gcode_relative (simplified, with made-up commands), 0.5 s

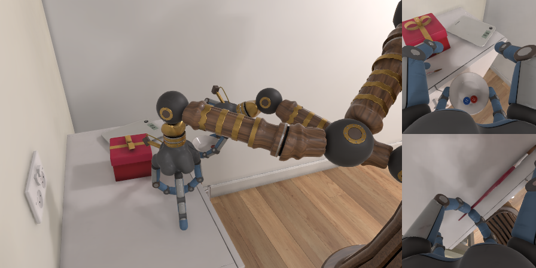R 768 -291 30, -1 -1 -100, -99 16 1, 0, tips 0 -8 162, 153 0 151, 0 11 163, -137 0 165. L 627 -520 88, 65 -53 -55, -14 -79 60, 157, tips 0 88 179, 88 0 179, 0 -89 179, -89 0 179. Camera 927 393 647, -28 -81 -51, -95 33 -1

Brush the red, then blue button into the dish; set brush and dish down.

T1 G91 G1 X51.3 Y86.5 Z-2.9 A0.1 B0.0 C0.8 S0.0
T2 G91 G1 X45.0 Y66.3 Z15.0 A0.2 B-0.1 C4.5 S142.4
